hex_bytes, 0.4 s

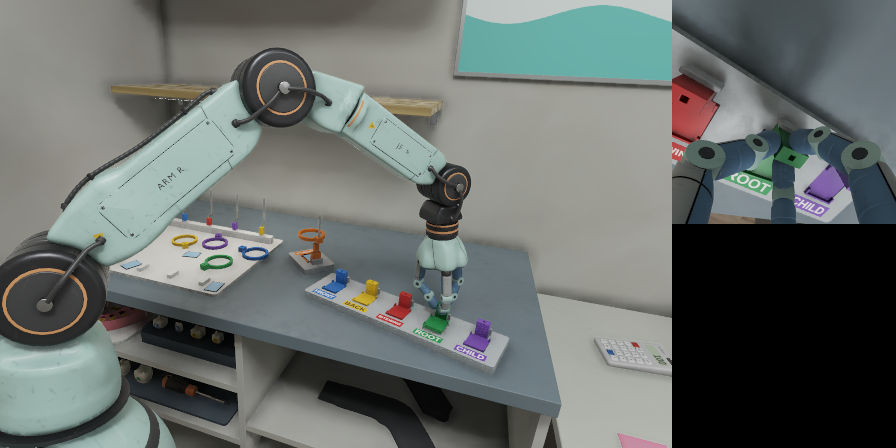R 228 436 727, 11 99 -1, 86 -10 -50, 10, tips 0 -12 146, 11 7 146, -13 7 146. Base. Camera 487, 1 35 94, 100 -4 0

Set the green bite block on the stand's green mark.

80482C829807816806FFF8008008008008008008178187F3800800800
